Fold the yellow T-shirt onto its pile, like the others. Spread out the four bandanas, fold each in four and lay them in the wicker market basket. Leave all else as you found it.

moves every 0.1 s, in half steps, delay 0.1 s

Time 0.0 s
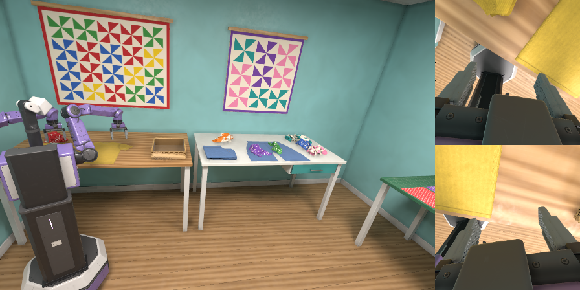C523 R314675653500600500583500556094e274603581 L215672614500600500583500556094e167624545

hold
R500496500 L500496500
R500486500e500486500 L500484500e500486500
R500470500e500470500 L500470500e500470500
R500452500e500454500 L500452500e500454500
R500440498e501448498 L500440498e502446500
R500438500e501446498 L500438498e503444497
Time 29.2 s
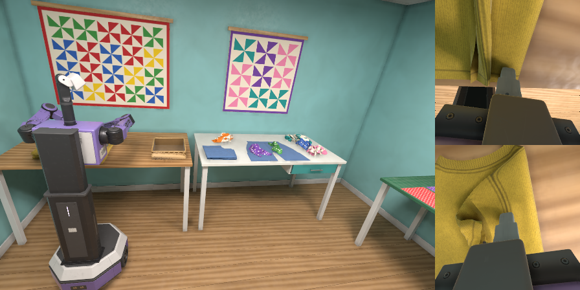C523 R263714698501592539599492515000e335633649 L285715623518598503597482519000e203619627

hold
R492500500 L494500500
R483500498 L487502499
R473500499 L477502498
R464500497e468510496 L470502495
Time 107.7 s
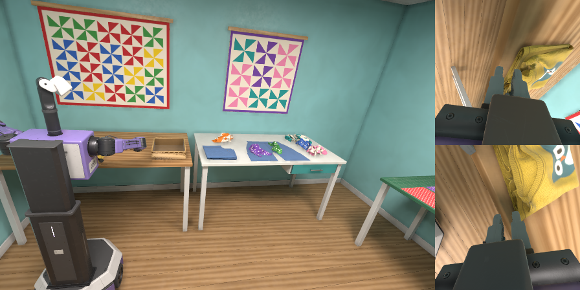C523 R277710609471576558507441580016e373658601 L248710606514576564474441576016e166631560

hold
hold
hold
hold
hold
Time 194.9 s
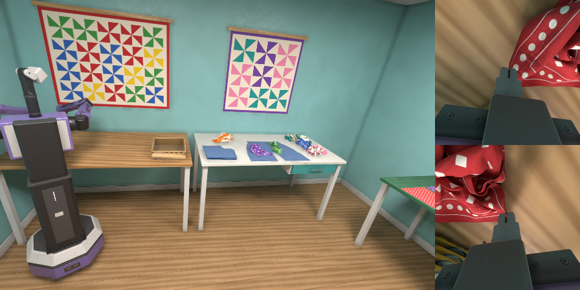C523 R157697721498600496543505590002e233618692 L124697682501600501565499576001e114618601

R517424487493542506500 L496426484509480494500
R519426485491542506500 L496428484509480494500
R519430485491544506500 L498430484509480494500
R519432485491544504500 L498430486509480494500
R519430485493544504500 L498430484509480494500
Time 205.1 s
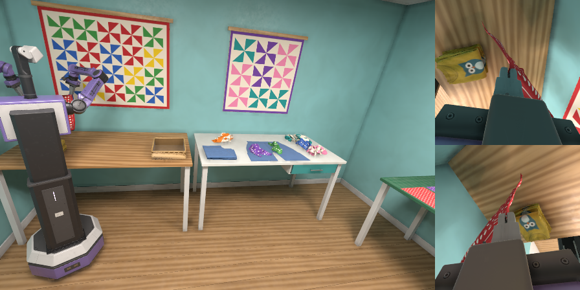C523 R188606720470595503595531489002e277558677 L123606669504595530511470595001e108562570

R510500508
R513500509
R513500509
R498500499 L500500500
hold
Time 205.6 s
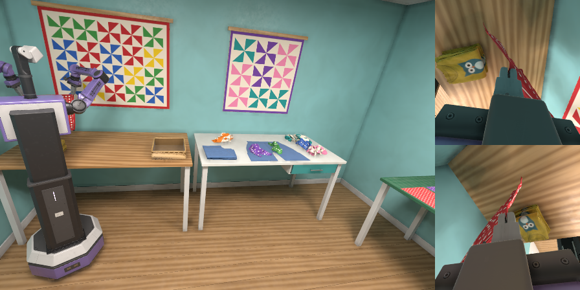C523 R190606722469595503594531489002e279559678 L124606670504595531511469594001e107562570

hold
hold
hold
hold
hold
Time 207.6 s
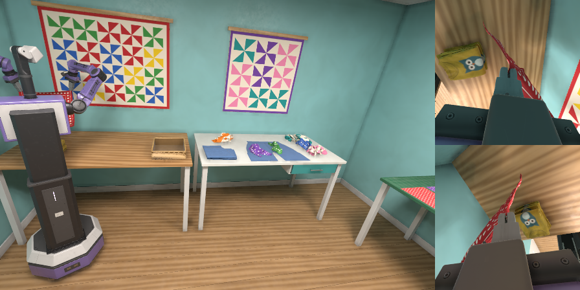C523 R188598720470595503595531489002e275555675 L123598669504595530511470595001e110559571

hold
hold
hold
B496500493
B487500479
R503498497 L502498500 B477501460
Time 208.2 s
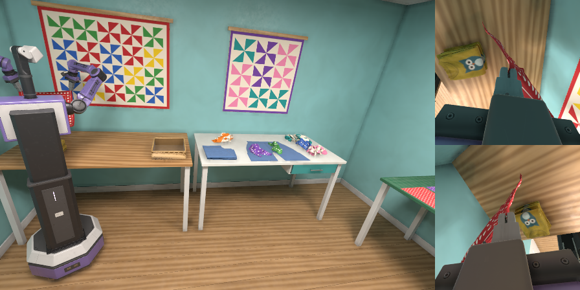C523 R188598720470595503595530489002e276555675 L124598669504595530511470595001e110559571

R511494493 L509494496 B468502442
B461503429
R514496497 L514496497 B456504423
B455504420
B456504424
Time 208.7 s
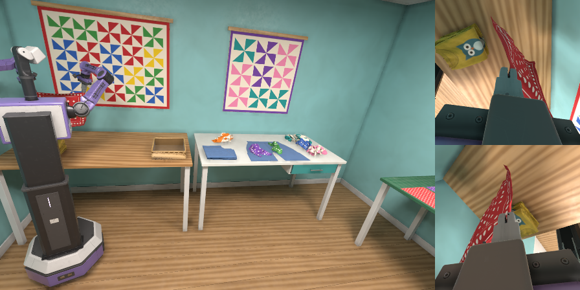C523 R225598710471595509591531471002e303555649 L153597672509595529528470591001e121559577

B460504431
L494500500 B466503442
B474502457
R497502503 B484502475
R493502506 L493504506
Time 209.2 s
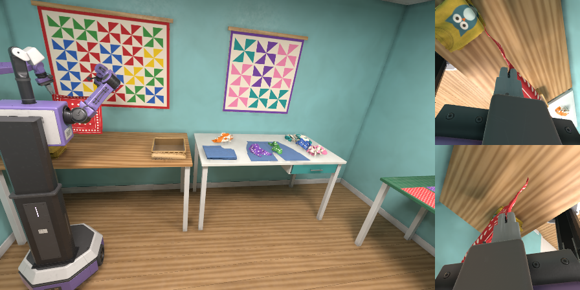C523 R266597689473595516582531452002e328555613 L187597668515595526548469582001e135559584

R489504507 L489504507
R490504509
hold
hold
hold
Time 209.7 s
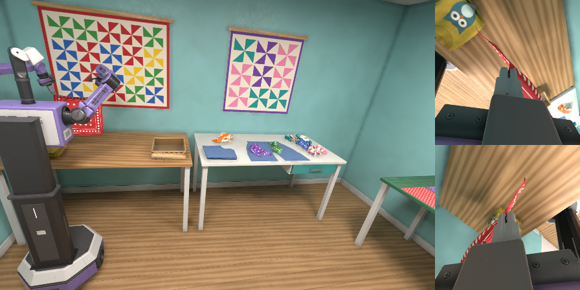C523 R267598688474595515581530450002e329555610 L188598669516595526549470581001e135559584

hold
hold
hold
B500500500
hold
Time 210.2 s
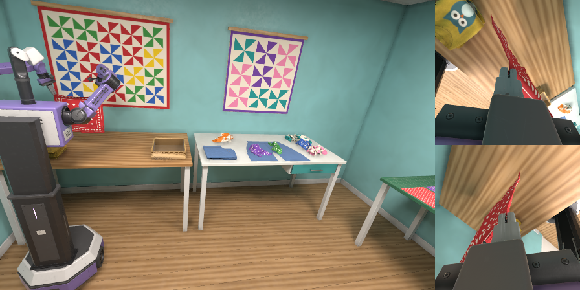C523 R268598688474595516581531450002e329555610 L189597668516595526549470581001e135559584

B500500498
B500500493
B500500486
B500500478
L502500501 B500500472
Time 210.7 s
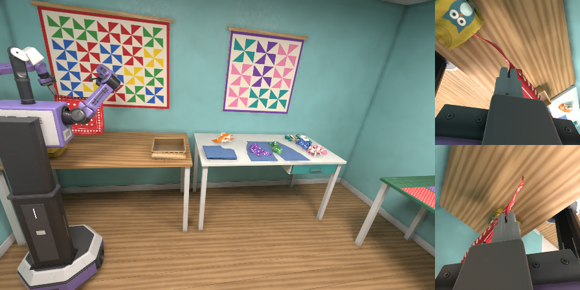C523 R271597687474595516580531449002e330555608 L191597669517595526551469580001e136559585

R504500499 B500500465
B500500459
B500500453
B500500448
R502498500 L502500500 B500500443
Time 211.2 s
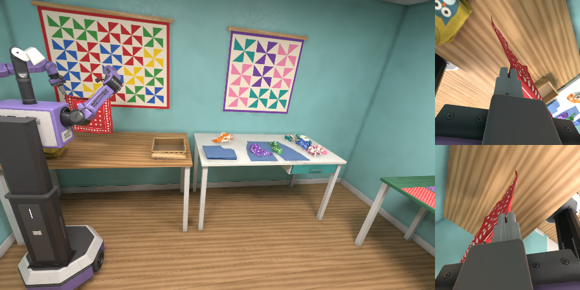C523 R290598681476595519573531439002e338555595 L208597674520595523561469573001e143559598

B501500437
B501500432
R501500498 B500500427
B500500424
R501500496 L501498498 B500500421
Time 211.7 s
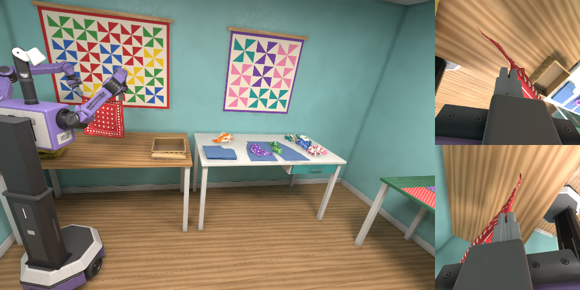C523 R320598666481595524557530424002e348555571 L239598677525595518576470557001e159559618

B501500418
B501500415
B501500413
B500500411
B500500410
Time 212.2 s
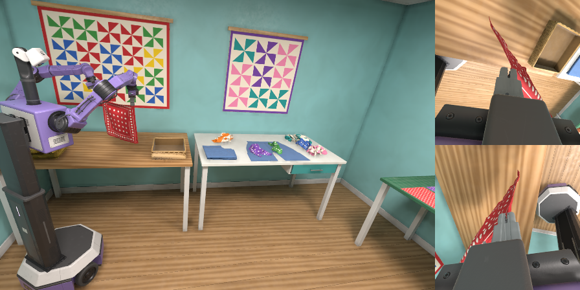C523 R353598636489595529532531410002e352555537 L280598671529595510590470533001e185559638

R499498496 L499498496 B500500410
B501500411
B501500411
B500500412
B500500413
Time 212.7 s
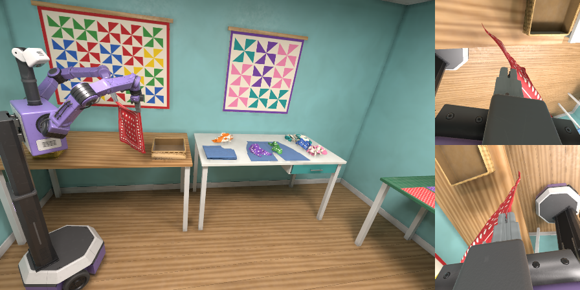C523 R378598594499595531502531405002e345555500 L318597650530595501595470503001e219559649

B500500416
B501500419
B501500422
B501500426
L499500502 B500500430
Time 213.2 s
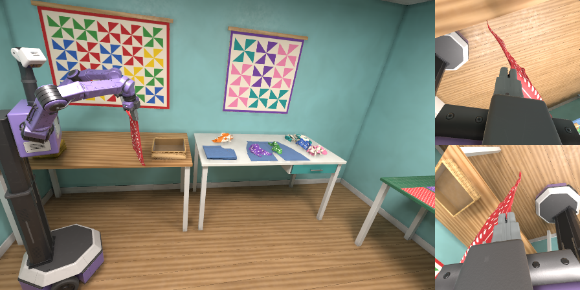C523 R387598550508595530474531408002e328555470 L347597621529595492592470474001e252559650

B500500435
R498498500 B500500440
B500500445
B500500450
R501500504 L499500502 B500501456
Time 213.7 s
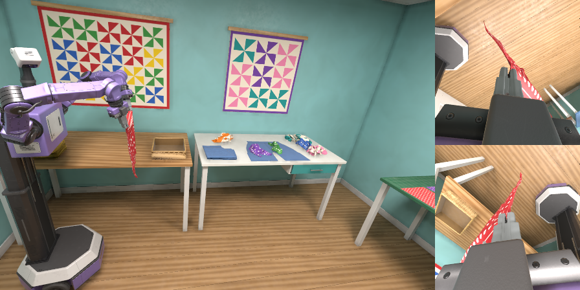C523 R384598513515595527452531418002e307555449 L363597592526595485583470452001e280559642

B501501463
B501501469
B500501475
L501500504 B500501482
R499498502 B500501490
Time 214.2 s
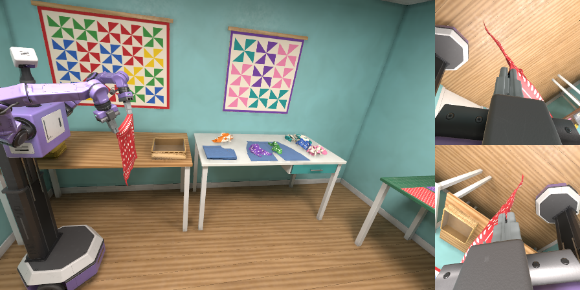C523 R381598497518595525443531423002e298555443 L369597577524595482577470444001e289559638

B501501496
L499500504 B505501499
B514501501
B525501499
L509504502 B535500496
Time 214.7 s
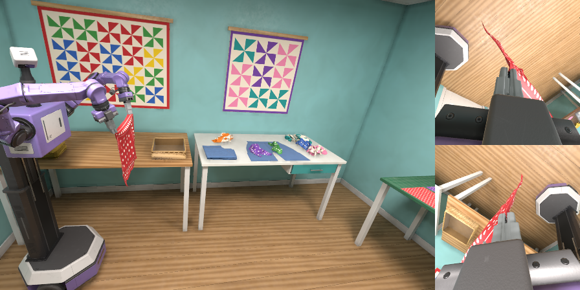C523 R381597496519595525443531424002e299555443 L370597577525595482576469443001e292559638

B544500493
B552500494
B558499495
B564499495
B568499496
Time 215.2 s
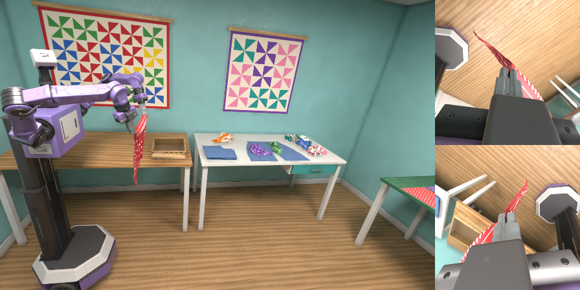C523 R406597499518595525443531424002e322555446 L394597580524595482576469443001e315559642

B571499498
B572499498
B573499499
B571499499
B568499500
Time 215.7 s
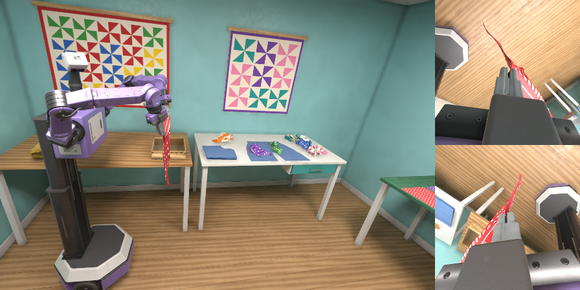C523 R442598504518595525442531424002e358555451 L431598585524595481576470443001e352559646

B564499501
B559499502
B551499502
B543499502
B535499502
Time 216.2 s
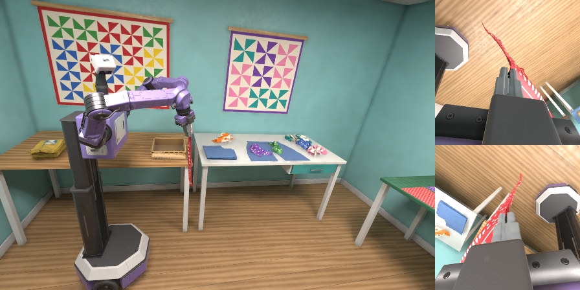C523 R474598508518595524442530424002e389555455 L463598589524595481576470442001e384559650

B526499502
B515499503
hold
hold
R492496500
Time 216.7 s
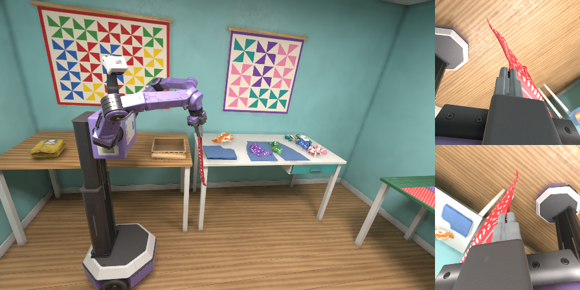C523 R486598510518595525442530424002e402555457 L475598591524595481576470443001e395559652

hold
hold
hold
hold
hold
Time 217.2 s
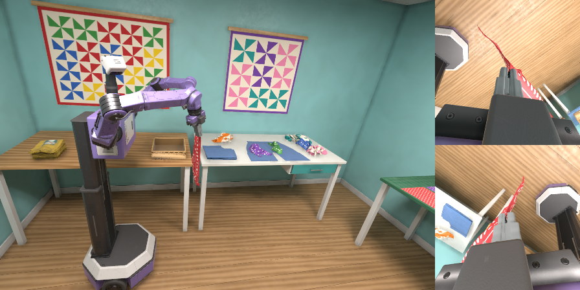C523 R485598510518595525443531424002e401555457 L473597591524595481576470443001e395559652

hold
B500500500
hold
hold
hold
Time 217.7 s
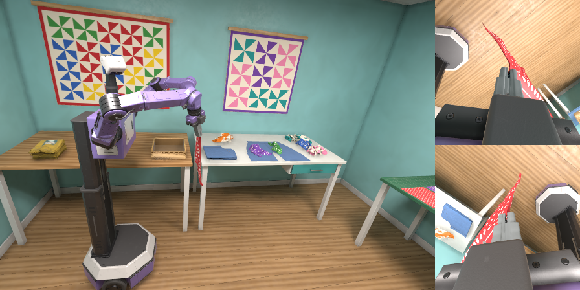C523 R485597510518595525443531424002e401555457 L473597591524595481576469443001e395559652

hold
hold
hold
hold
hold
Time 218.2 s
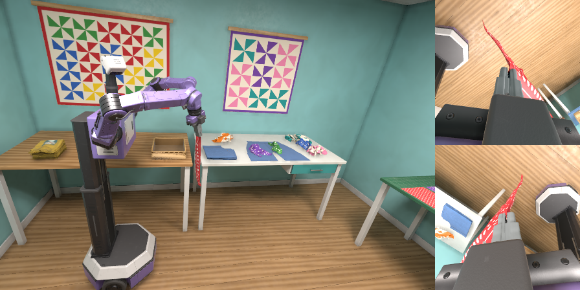C523 R485597510518595525443531424002e401555457 L473597591524595481576469443001e395559652

hold
hold
hold
hold
hold
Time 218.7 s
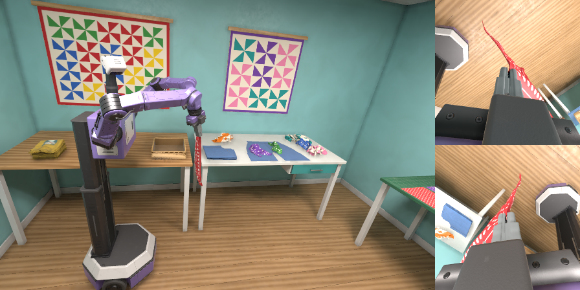C523 R485597510518595525443531424002e401555457 L473597591524595481576469443001e395559652

hold
hold
hold
hold
hold
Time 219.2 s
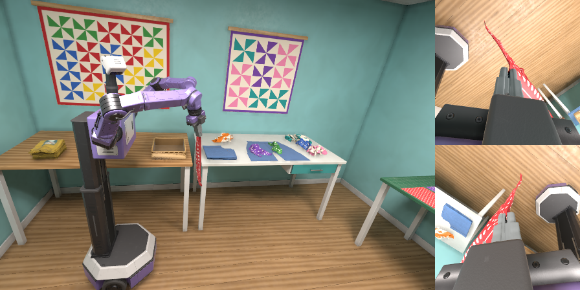C523 R485598510518595525443531424002e401555457 L473597591524595481576469443001e395559652

hold
hold
hold
hold
hold
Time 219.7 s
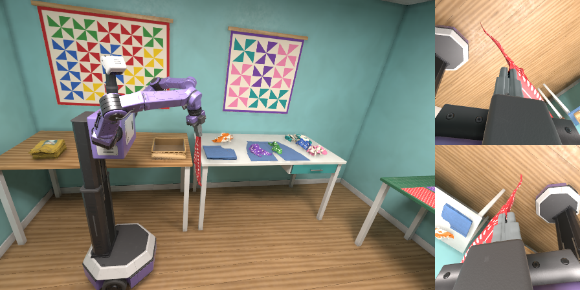C523 R485598510518595525443531424002e401555457 L473597591524595481576469443001e395559652

hold
hold
hold
hold
hold
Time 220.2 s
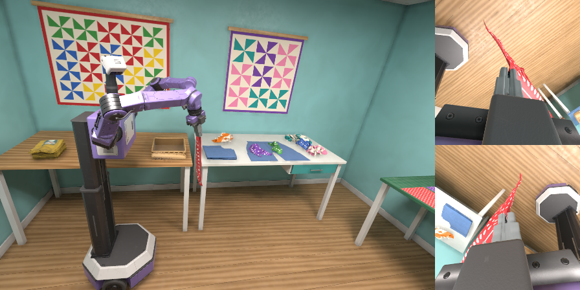C523 R485598510518595525443531424002e401555457 L473597591524595481576469443001e395559652

hold
B500500504
B500500510
B500500518
B500500525
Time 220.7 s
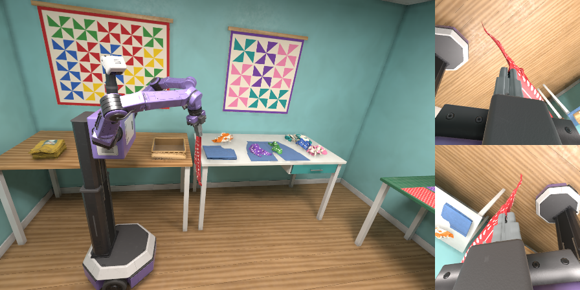C523 R485598511518595525443531424002e402555458 L473597592524595482577470443001e394559653

R499500504 L499500504 B500500532
B500500539
B500500545
R500498502 B500500551
L499500502 B500500556
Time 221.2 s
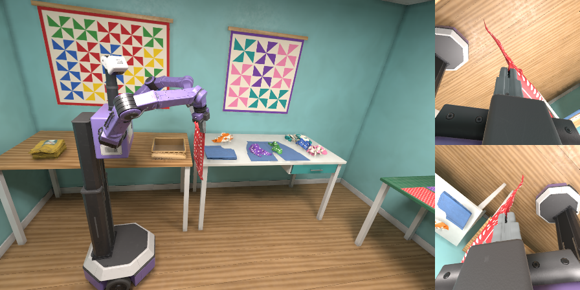C523 R489598529515595527453531417002e414555466 L467597608526595485583470453001e382559658

B500500562
R499500502 B500500567
B500500572
L499498502500498500500 B500500576
R499500502500498500500 B500500579
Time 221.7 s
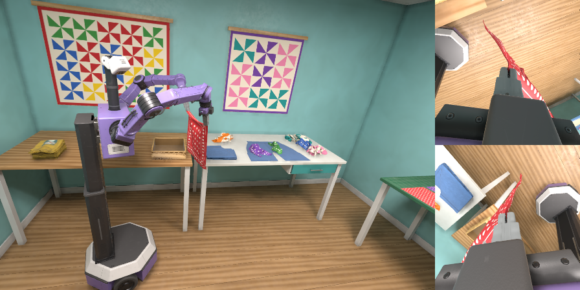C523 R492598563508595529472531409002e432555484 L452598635529595491591470473001e357559665

B501500582
B501500585
L498500500 B500500587
B500500589
B500500589
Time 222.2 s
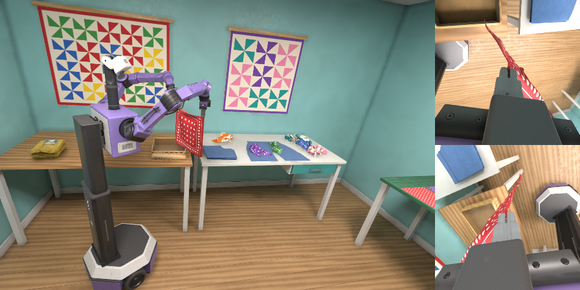C523 R483598607499595530501530405002e449555514 L424597664530595500595470501001e324559664

B500500590
B500500589
B500500589
B500500587
B500500585
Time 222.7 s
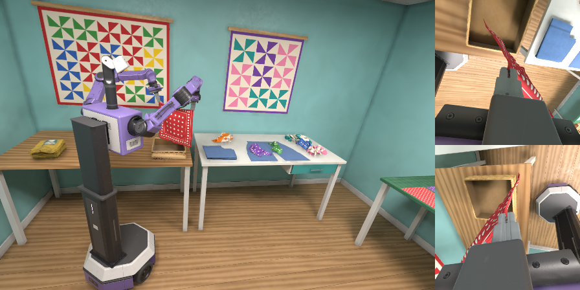C523 R456598652488595528534530411002e456555557 L381597686528595511589470534001e284559650

B501500582
R500498498 B501500579
B500500576
B500500571
B500500566
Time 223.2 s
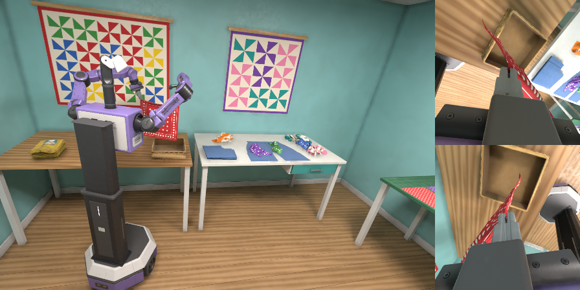C523 R427598679482595524556530423002e453555583 L346597692525595518577470556001e264559634

L501498498 B500500561
R501500498 B500500556
B500500550
L502500500 B500500544
R504500499 B500500538
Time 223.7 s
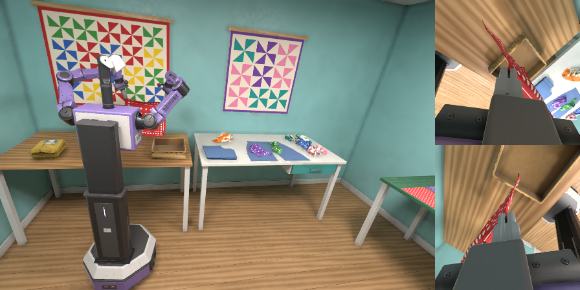C523 R398598694477595520571530437002e444555606 L317597689520595523563469571001e249559616

B500500531
L502500500 B500500524
B500500517
R504498499 L504500501 B500500510
hold
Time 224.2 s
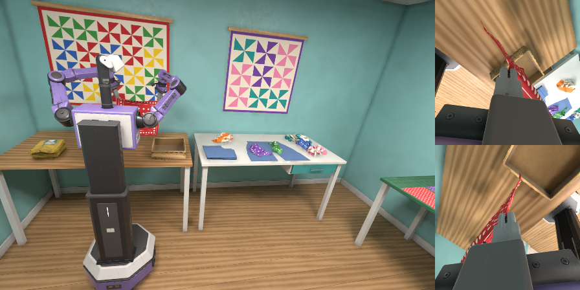C523 R384598699475595517577530444002e438555617 L303597686518595525555469577001e243559606

hold
hold
hold
hold
hold
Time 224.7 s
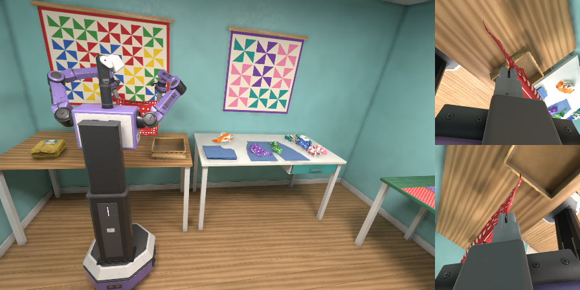C523 R383597699475595517578531445002e438555617 L302597685518595525555470578001e243559605

hold
hold
hold
hold
hold
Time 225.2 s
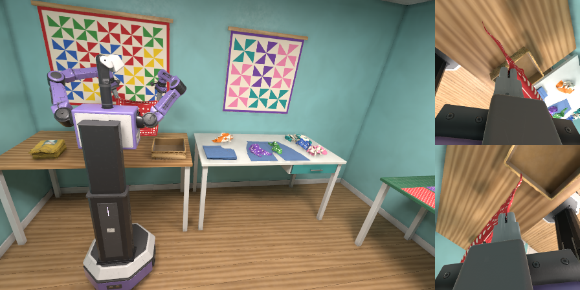C523 R383597699475595517578531445002e438555617 L302597685518595525555470578001e243559605

hold
R489502505 L489502505
R476504512 L476504510
R458508521502498501500 L457508519501498498500
R441512529503498503500 L443514527503498497500
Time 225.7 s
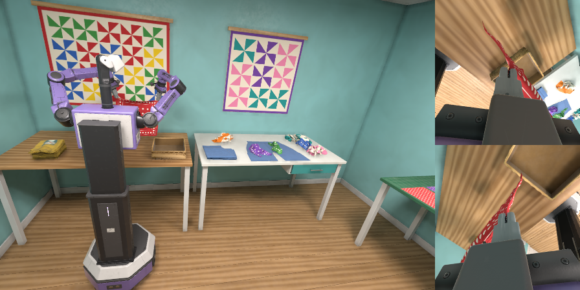C523 R381598700475595517578531445002e435554619 L300598686518595525555470578001e242560605

R425518540 L426520535505498497500
R415526546503500505500 L417526540505498497500
R410532554505498505500 L412532545505498497500
R409536556506498507500e438518555 L411536549505498497500
R411538558505498505500e436526556 L414540553505498497500
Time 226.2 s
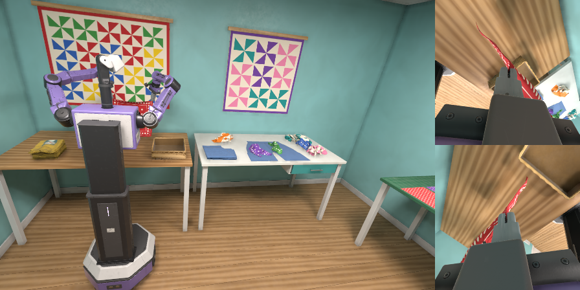C523 R364603710472594519577534446002e422555629 L284603695520594528553465577001e235566605

R413542557505498505500 L417540554
R418544558505500505500 L419544556504498499500
R418546560505500505500 L420546558504498499500
R423548561 L422550559504498499500
R425552562503500503500 L424552558504500499500
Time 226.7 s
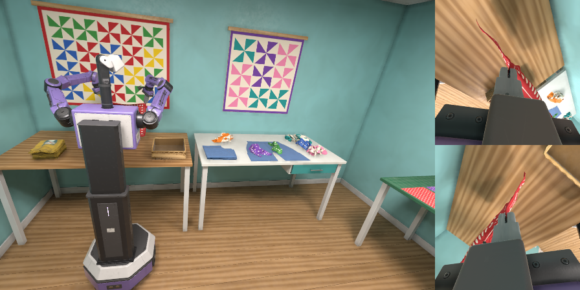C523 R347611721469593521577537448002e410561639 L267612706521593531552462577001e234572608

R434562556503500503500 L434562556504500499500
R446574547505500505500 L446574547506500499500
R468588519 L468586519
R491594490 L489594488
R507596461e541496500 L506594459
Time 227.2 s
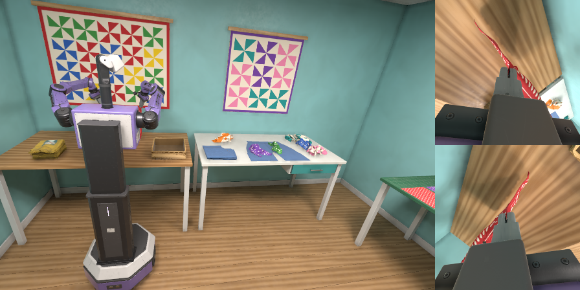C523 R333626732467592522576540448002e395573647 L253627717523592533551460576001e234581615

R513592445 L512590443
R515586436 L514586434501500498500
R514584433500500502500 L514584433
R515582428 L515582428
R516578424500500502500 L516578424501500498500
